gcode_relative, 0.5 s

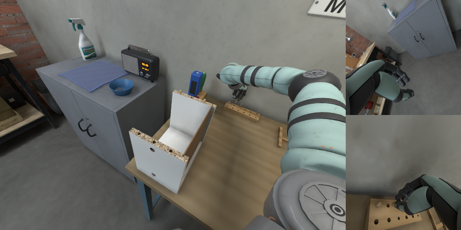R 480 -666 70, -3 -13 -99, -20 -97 14, 1, tips 13 32 104, 20 45 105, 6 47 105. L 373 657 149, -1 1 -100, -95 32 1, 16, tips 12 -25 105, 20 -54 105, 5 -54 105. Base. Head -30 35. Camera 149 -44 471, 61 -41 -68, -49 -87 8

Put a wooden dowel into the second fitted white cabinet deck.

T1 G91 G1 X-16.0 Y77.6 Z86.1 A-0.7 B-0.6 C30.0 S0.0
T2 G91 G1 X-0.5 Y0.0 Z0.2 A0.0 B0.0 C0.0 S16.1
